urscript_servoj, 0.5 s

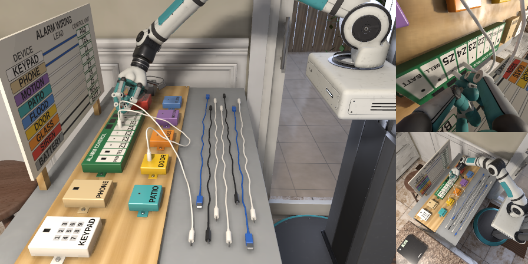R joints 16 59 73 55 54 -75, 765 -30 925, 31 60 -74, 83 21 52, 15, tips 0 32 89, 6 -2 142, -1 -7 126, -4 6 142, 17 5 105. Torso joints 734. Base. Camera 471 915 1377, 4 -87 -49, -100 -4 -1
servoj([0.2826, 1.0263, 1.2694, 0.9609, 0.9409, -1.3161])
rq_move(231)
set_thumb([0.000, 0.032, 0.089])
set_index([0.006, -0.002, 0.142])
set_middle([-0.001, -0.007, 0.126])
set_ring([-0.004, 0.006, 0.142])
set_little([0.017, 0.005, 0.105])
set_torso([0.734])
set_base([0.000, 0.000, 0.0000])

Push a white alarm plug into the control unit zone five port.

servoj([0.2843, 1.0362, 1.2673, 0.9587, 0.9377, -1.3205])
rq_move(227)
set_thumb([0.000, 0.028, 0.100])
set_index([-0.007, 0.004, 0.131])
set_middle([-0.010, -0.013, 0.112])
set_ring([0.004, -0.004, 0.134])
set_little([0.020, 0.007, 0.094])
